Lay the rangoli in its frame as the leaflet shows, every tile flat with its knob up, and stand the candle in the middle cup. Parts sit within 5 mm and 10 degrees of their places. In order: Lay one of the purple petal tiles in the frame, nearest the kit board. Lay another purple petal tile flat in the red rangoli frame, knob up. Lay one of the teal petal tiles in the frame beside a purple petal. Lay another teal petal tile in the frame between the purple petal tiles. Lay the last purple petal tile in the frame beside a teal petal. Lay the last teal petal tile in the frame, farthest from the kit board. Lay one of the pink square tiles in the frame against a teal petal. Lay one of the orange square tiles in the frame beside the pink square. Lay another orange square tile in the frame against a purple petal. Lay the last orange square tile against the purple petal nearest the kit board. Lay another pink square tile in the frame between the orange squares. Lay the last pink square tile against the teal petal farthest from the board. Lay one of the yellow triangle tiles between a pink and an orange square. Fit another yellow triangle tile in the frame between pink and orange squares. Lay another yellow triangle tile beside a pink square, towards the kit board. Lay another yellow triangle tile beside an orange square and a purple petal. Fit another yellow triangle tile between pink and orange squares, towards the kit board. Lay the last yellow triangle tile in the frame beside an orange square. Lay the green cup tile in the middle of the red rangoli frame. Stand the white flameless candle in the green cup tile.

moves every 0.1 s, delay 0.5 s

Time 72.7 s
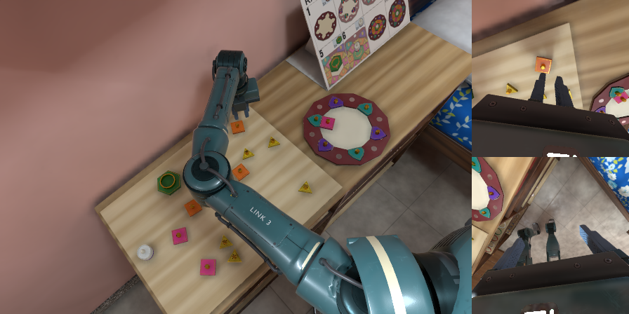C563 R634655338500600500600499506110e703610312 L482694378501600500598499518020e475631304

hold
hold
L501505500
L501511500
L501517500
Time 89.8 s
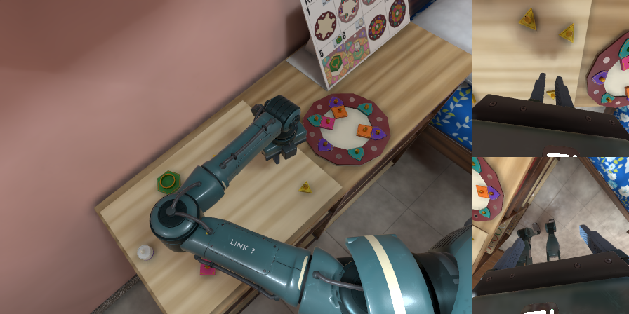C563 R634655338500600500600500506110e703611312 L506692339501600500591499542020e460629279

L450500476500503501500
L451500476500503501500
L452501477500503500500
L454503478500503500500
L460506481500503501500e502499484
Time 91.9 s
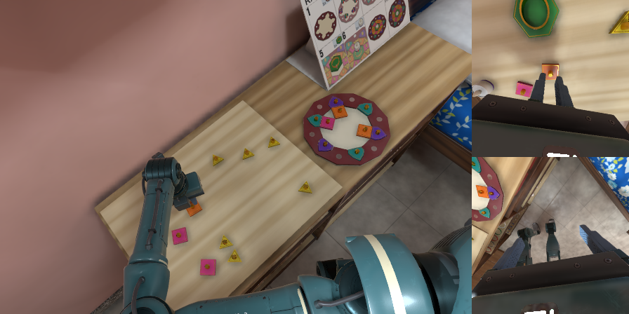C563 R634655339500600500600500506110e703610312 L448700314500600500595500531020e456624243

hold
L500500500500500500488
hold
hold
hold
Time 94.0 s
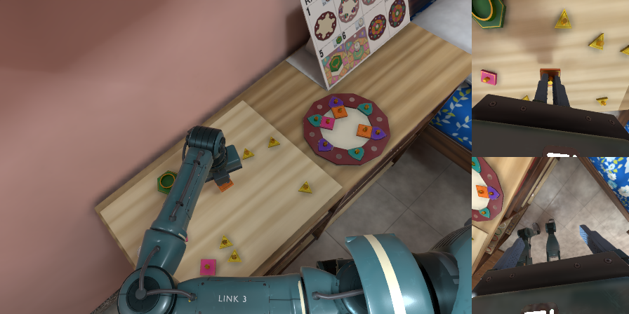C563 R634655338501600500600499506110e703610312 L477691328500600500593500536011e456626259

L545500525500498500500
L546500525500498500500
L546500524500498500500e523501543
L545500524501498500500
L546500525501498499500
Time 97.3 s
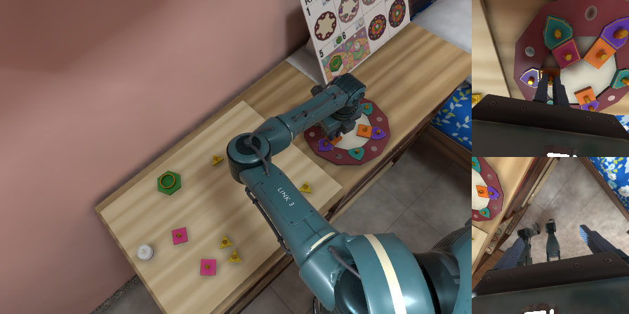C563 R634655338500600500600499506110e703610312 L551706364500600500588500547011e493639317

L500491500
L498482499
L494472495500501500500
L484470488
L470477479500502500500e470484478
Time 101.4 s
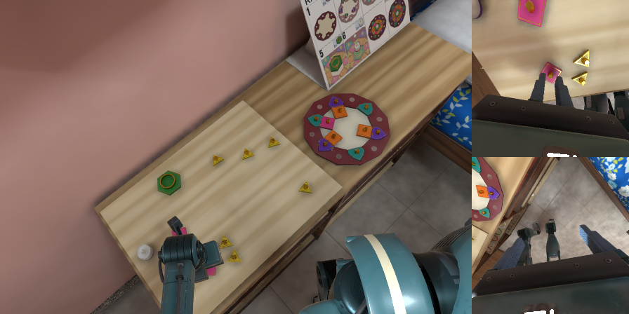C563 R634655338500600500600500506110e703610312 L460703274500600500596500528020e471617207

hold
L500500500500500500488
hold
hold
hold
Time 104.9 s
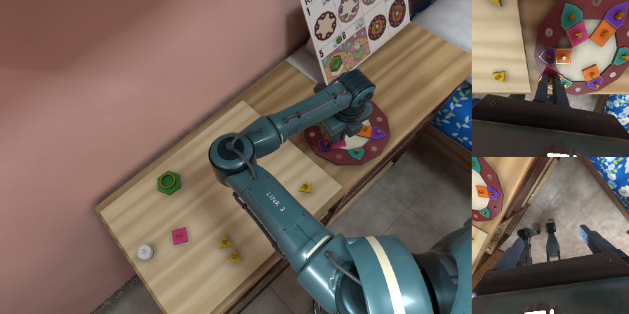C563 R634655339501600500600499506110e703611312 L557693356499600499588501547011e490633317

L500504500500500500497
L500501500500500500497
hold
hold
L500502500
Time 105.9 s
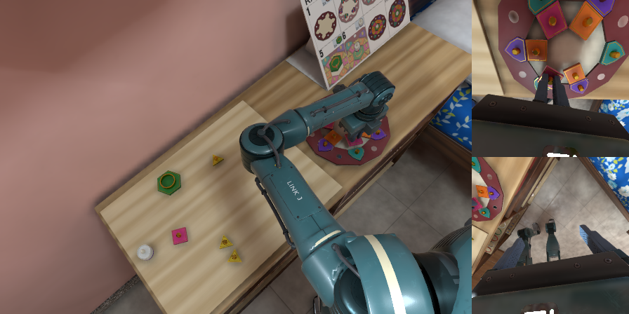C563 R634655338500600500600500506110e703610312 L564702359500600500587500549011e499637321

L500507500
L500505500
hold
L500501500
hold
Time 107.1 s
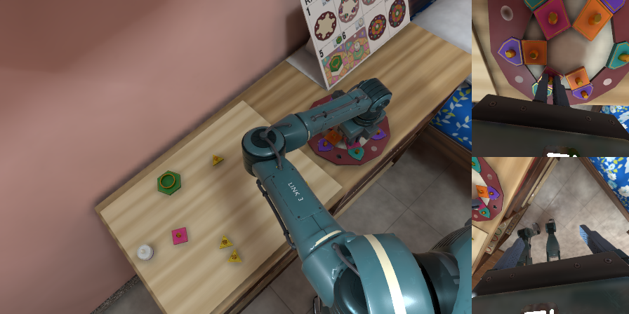C563 R634655338500600500600500506110e703610312 L564707359500600500587500549011e500640321

L498481499
L494471496500501500500
L484470491500502500500
L470476483500503500500
L459485477500504500500e461488473
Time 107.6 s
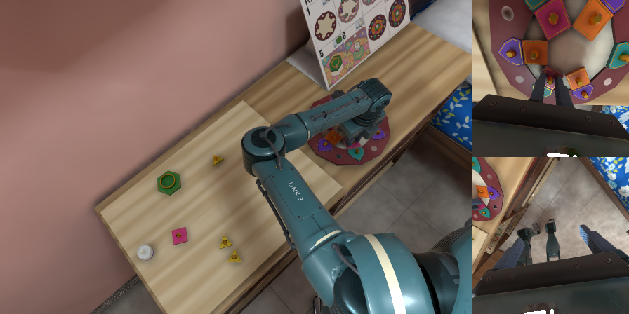C563 R634655339500600500600499506110e703610312 L564705359500600500587500549020e500639321

L455493474500504500500e461491468
L455498474500503500500e463495464
L456500474500503500500e466497461
L455500474499503500500e470497459
L455500474499503500500e472495456
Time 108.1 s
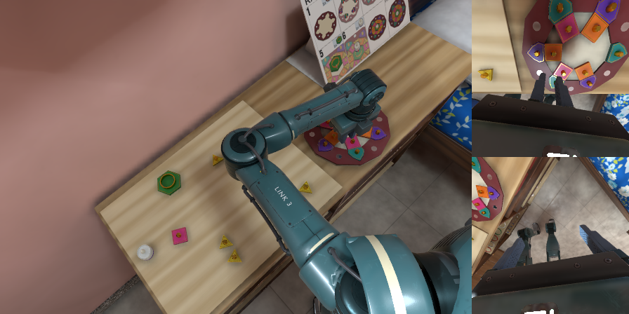C563 R634655339500600500600500506110e703610312 L551692353500600500589500545020e486632314

L455501474500504500500
L455501474500504501500
L455500474500503501500
L454500474500503500500
L454500474499503500500
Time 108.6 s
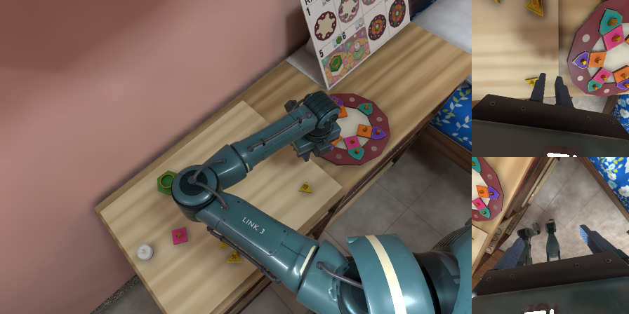C563 R634655339500600500600500506110e703610312 L526692339500600500592500539020e467630292

L455500475499504500500
L455500474500504500500
L454500473500503501500
L455500474500503501500
L455500475500504500500e505495462
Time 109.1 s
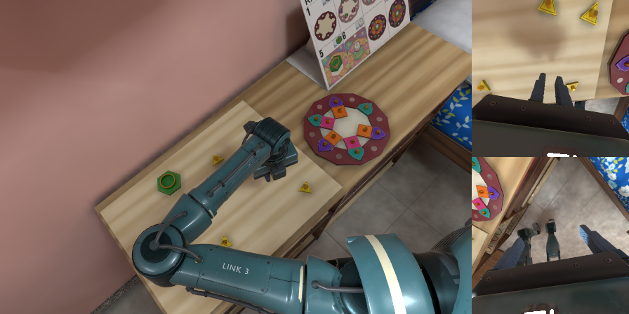C563 R634655338500600500600500506110e703610312 L500692326500600500594500533020e457627264

L455500475500504500500e507497466
L455500475500503500500e508496469
L454500474500503501500e508496474
L455500474500503501500e508497477
L458502476500504501500
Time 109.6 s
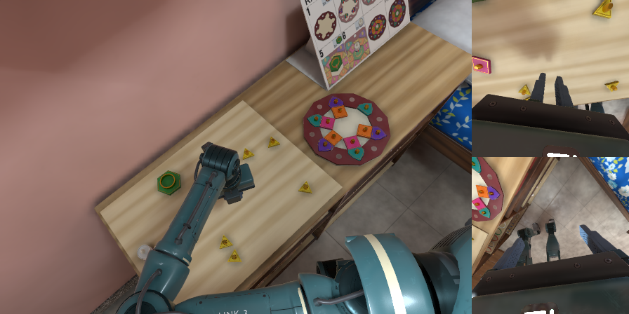C563 R634655338500600500600500506110e703610312 L472692311500600500597500525020e457623240

L462505478500504500500
L470509483500503500500
L483511491500502501500
L493510496
L498506499
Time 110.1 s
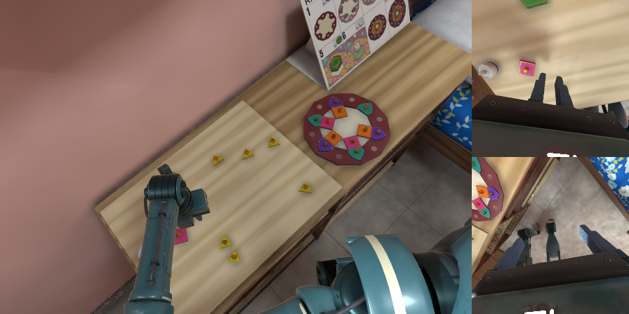C563 R634655338500600500600500506110e703610312 L447692298500600500598500519020e460621226

L500503500
hold
hold
hold
L500505501
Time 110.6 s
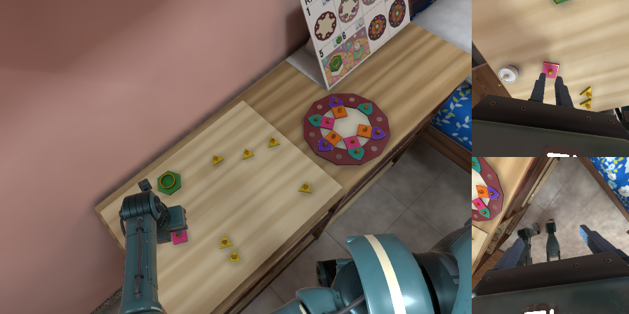C563 R634655339500600500600500506110e703610312 L440697295500600500599500517020e461620225

L500511501
L500516500
L500517500
L500515500
L500510500
L500505500
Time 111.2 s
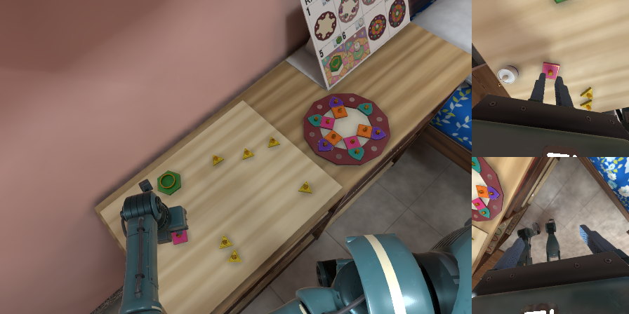C563 R634655338500600500600500506110e703610312 L440699295500600500599500517020e460620226

hold
hold
hold
L500500500500500500488
hold
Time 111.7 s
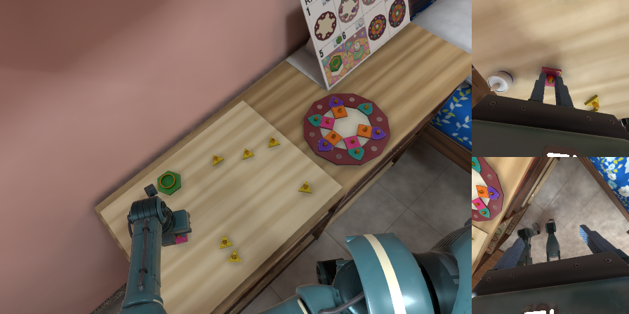C563 R634655339500600500600500506110e703610312 L440706295500600500599500517020e460621228

hold
hold
hold
L500500500500500500497
L500496500500500500497
L500490500500500500497
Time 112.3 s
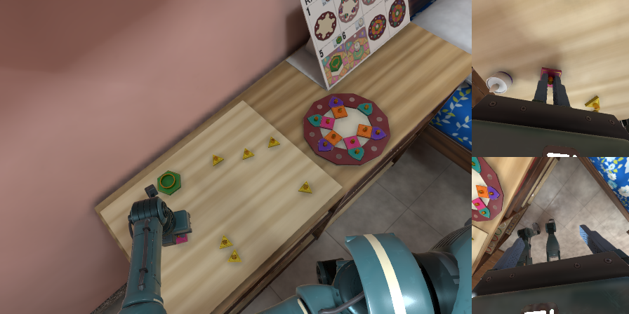C563 R634655339500600500600500506110e703610312 L440706295500600500599500517011e460621228

L504482503500500500497e502503494
L511472508500499500497
L522470515500498499497
L533476523500496499497
L540485529499496500497
L543493531499496500497
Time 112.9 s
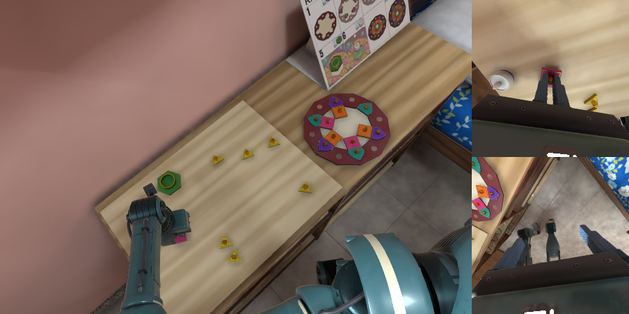C563 R634655339500600500600499506110e703610312 L441702295500600500599500517011e460621227

L544498532500495500497
L544500532500495499497
L545500532500496499497
L544500532500496500497
L544500531500495500497
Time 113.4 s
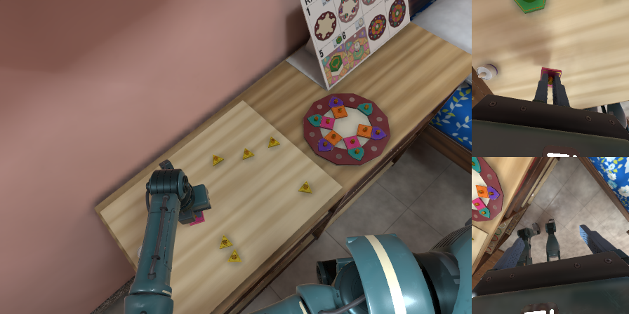C563 R634655338501600500600499506110e703610312 L459691307500600500597500523011e458621233

L544500531500495499497
L543500532500496499497
L544500532500496500500e507504552
L544500532500495500497
L544499532501495500497
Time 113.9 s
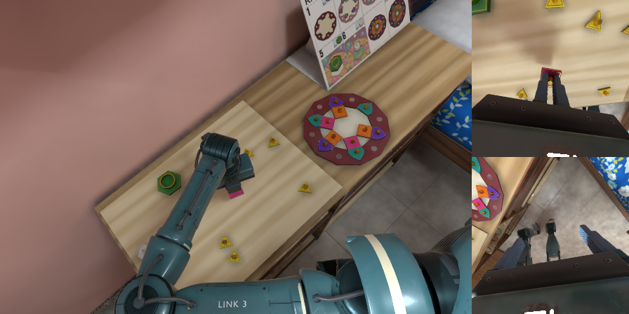C563 R634655338501600500600499506110e703610312 L485691324500600500595500532011e456625255

L545500531500496500497
L544500531500496500497
L544500532500495499500
L544500532500495499497
L544500531501496500497e533502541
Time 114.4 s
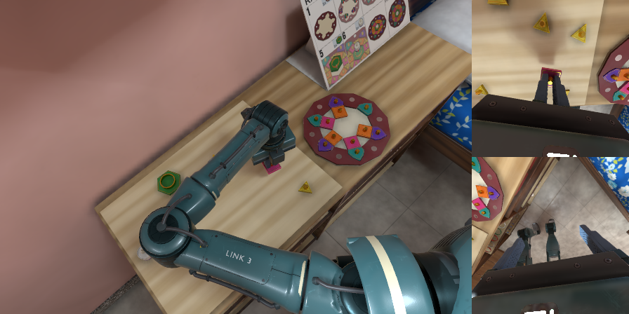C563 R634655338501600500600499506110e703610312 L510690340500600500592500540011e462628283

L544499532501496500500e536499539
L544499532500495500500
L544500531500495500497
L544501532501496500497
L543504531501496499497
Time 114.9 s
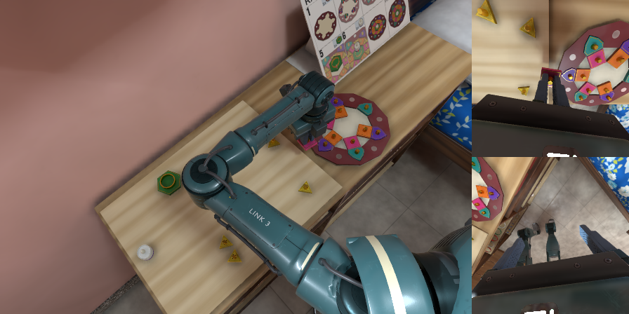C563 R634655339501600500600499506110e703610312 L535691357500600500588500547011e478631307

L540509529501496499500
L535517526501496500497
L525520519500496500500
L513519511501497500500e520506505
L504515505501498500500
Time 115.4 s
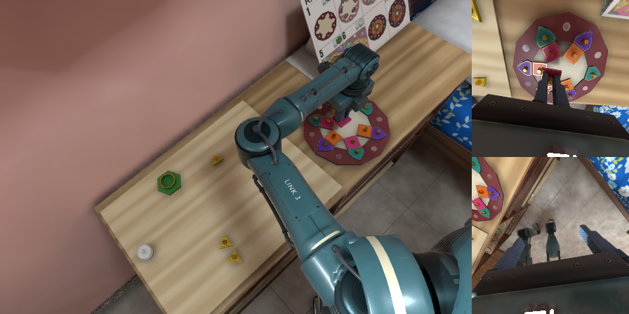C563 R634655339501600500600499506110e703610312 L560691373500600499583500555011e503632324

L500508501
L500504500
hold
hold
hold
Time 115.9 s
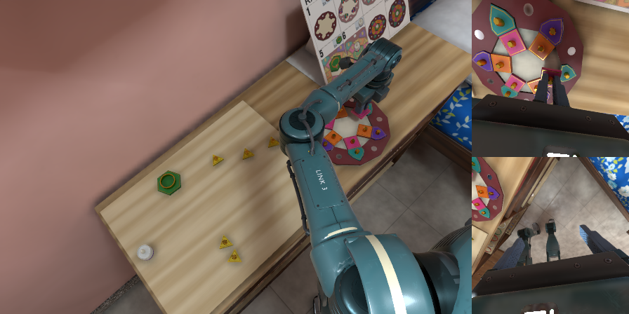C563 R634655338501600500600499506110e703610312 L572701381500600500580500561011e519636328

L499501500
L498503501
L499507501
L500508500500500500497
L500508500500500500497
L500508500500500500497
L500507500500500500497
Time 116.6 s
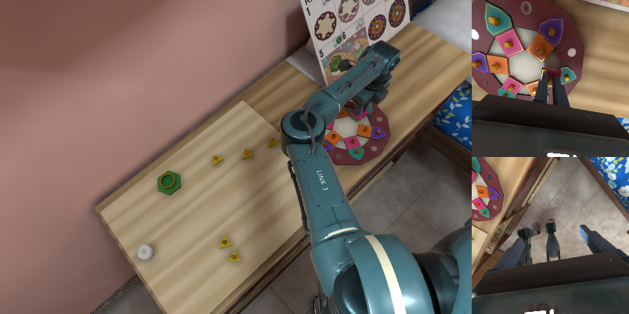C563 R634655339500600500600500506110e703610312 L572702381500600500580500560011e519637328

L500505500500500500497
L500503500500500500497
hold
hold
L500501500500500500509
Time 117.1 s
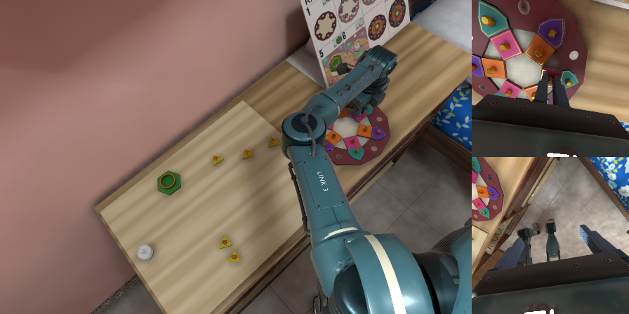C563 R634655339500600500600499506110e703610312 L572706382500600500580500560011e520639328

hold
hold
hold
L500497500
L500492500
L497482500500501500500
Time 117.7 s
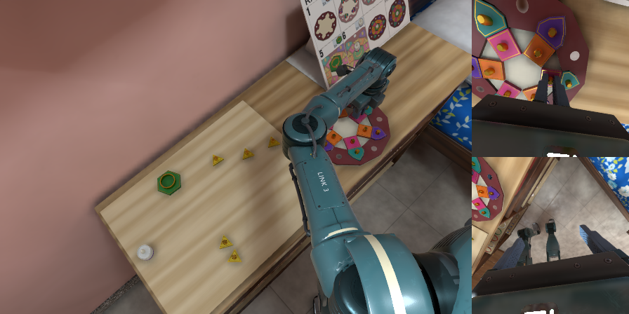C563 R634655338500600500600499506110e703610312 L572707382500600500580500560018e520640328

L494472498500503500500
L483470494500505500500
L468476489500507500500e465486491
L456485485500508500500e456489485
L453493484500507500500e456493481
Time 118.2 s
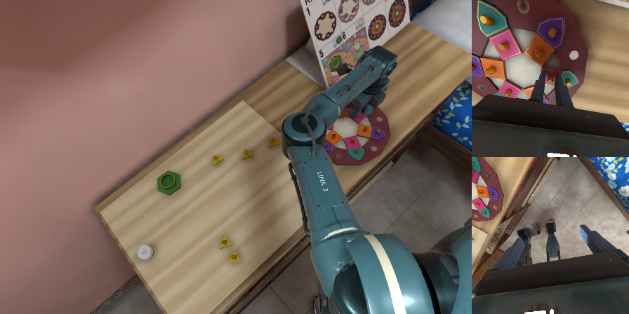C563 R634655339500600500600500506110e703610312 L571703382500600500580500560020e519638328

L452497484499507500500
L452499484500508500500
L451501484500508500500
L452500484500508500500
L452500484499508500500
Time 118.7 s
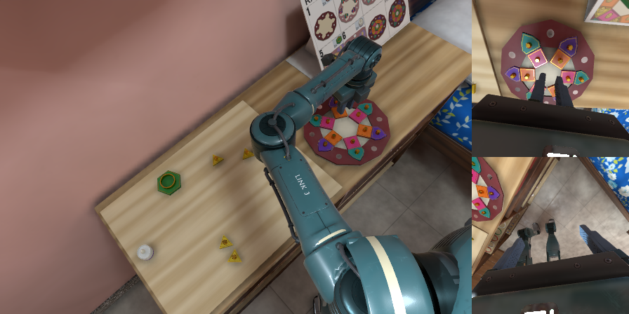C563 R634655338500600500600500506110e703611312 L553692376500600501587500550020e500632323

L452501484499508500500e473495472
L455503485500507500500
L460505487500507501500
L470509490500507501500
L483511495500506500500
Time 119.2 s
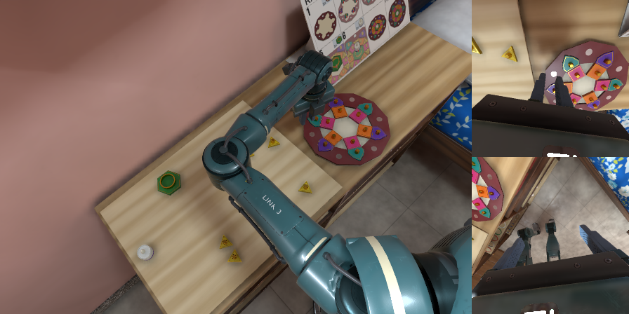C563 R634655339500600500600500506110e703611312 L526692369500600500593500536020e480631309

L493509498
L498506499
hold
hold
hold
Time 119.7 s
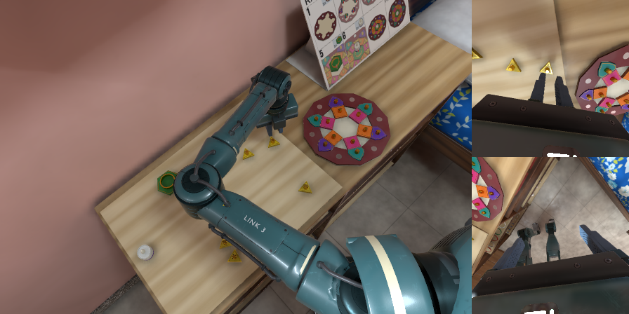C563 R634655338500600500600500506110e703610312 L507695363500600500597500523020e470631298

L500500501
L500501501
L500505500
L501511499
L501516499
L500518500
L500515500
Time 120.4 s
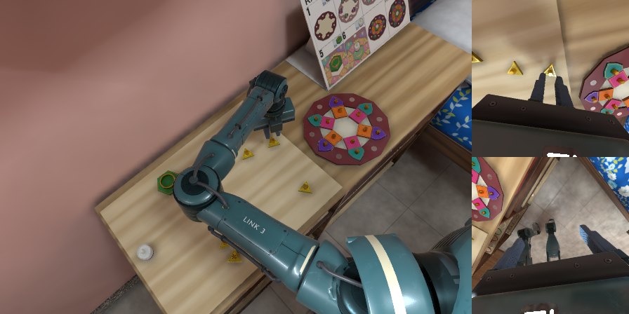C563 R634655339500600500600500506110e703610312 L506697363500600500597500522020e470632297

L500510500
L500505500
hold
hold
L500500500500500500488
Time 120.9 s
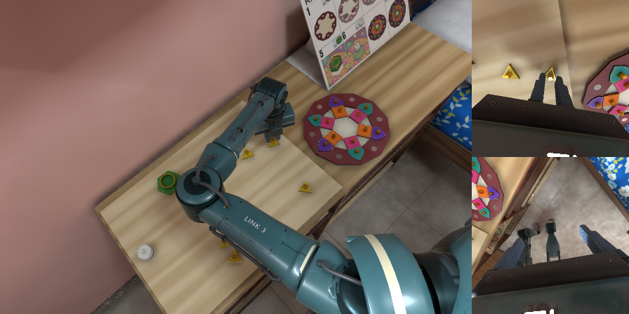C563 R634655339500600500600499506110e703610312 L507705363500600500597500522020e471635298

hold
hold
hold
L500499500
L500494500500500500497
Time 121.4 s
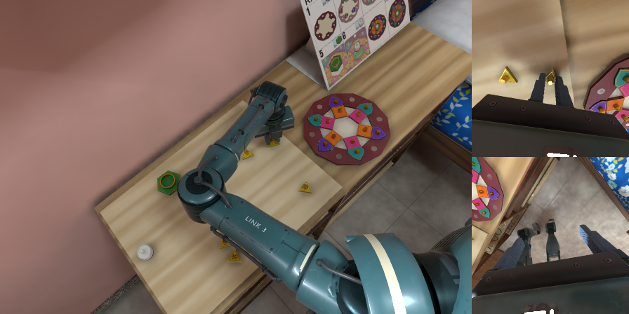C563 R634655339500600500600499506110e703610312 L507706363500600500597500522015e471635298

L501488500500500500497
L506479502500499500504
L513472506500497500500e504489508
L526473512500494500500e512488519
L537479517499492500500
L543486520500491500500
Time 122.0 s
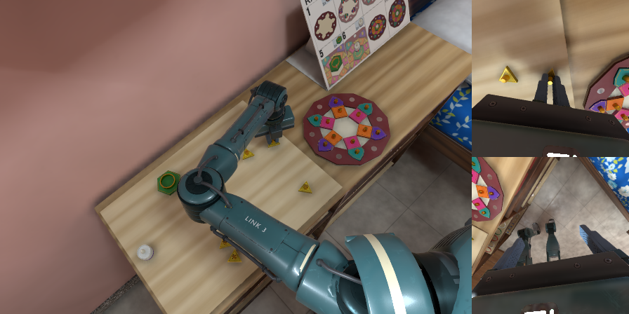C563 R634655339500600500600499506110e703610312 L507703363500600500597500522011e471635298

L545493521500491500500
L545498520500492500500
L546499521500492500500
L545500521500491500500e537500526
L546501521500491500500e539500523
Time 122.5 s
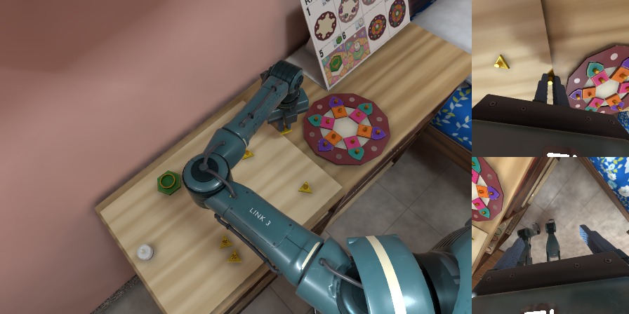C563 R634655339501600500600499506110e703610312 L520692368500600500595500532011e479630308

L545505521501492500500e542501522
L543509521501492500500
L537514518501492500500
L529519513500492499500
L516519508500493499500
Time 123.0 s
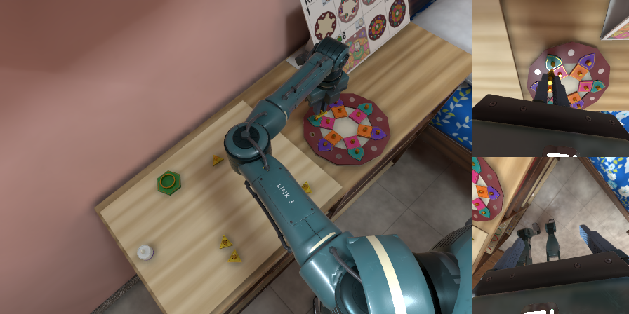C563 R634655339501600500600499506110e703610312 L548691380500600499587501549011e500631323

L506515503501495500500
L502509501
L500504500500499500500
hold
hold
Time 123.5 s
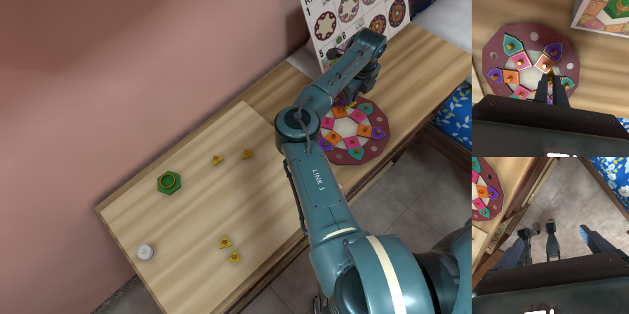C563 R634655339500600500600499506110e703610312 L566698387500600499580500560011e520635329

L499502500
L499504501
L499506501
L500507500
L500508500
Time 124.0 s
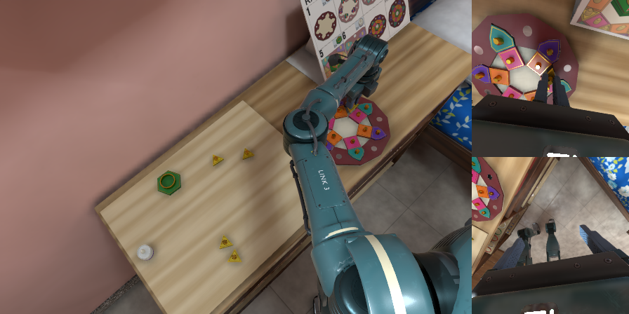C563 R634655339500600500600499506110e703610312 L567701387500600500577500563011e521637328

L500508500
L500507500
L500505500
hold
hold
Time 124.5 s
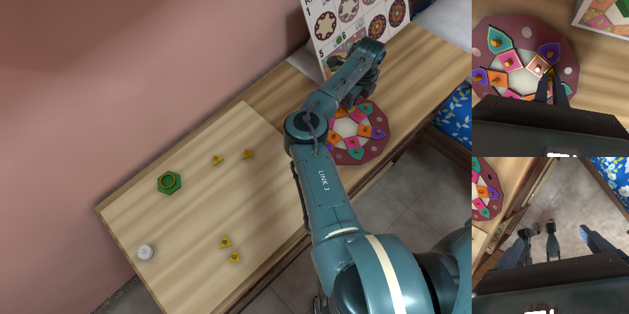C563 R634655338500600500600499506110e703610312 L566704388500600500577500563011e521638328

L500501500500500500510
L500501500500500500509
hold
L500500500
L500497500
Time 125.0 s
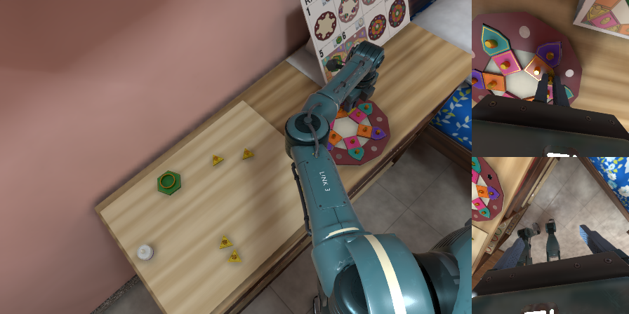C563 R634655338500600500600500506110e703610312 L566706388500600500577500563011e522639328

L500491500
L499481497
L496470492500501500500e483482499
L489470481500502500500
L480477467500503500500
L475487457499504500500
